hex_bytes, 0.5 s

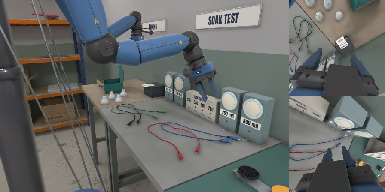R 251 225 722, 41 91 -7, 79 -40 -46, 35. L -34 116 1244, 8 100 4, 34 -6 94, 94. Base. Camera 392, -1 29 96, 100 2 0

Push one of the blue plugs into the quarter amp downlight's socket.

7F089E8F57807A3C70A16800800800800800800000800800800
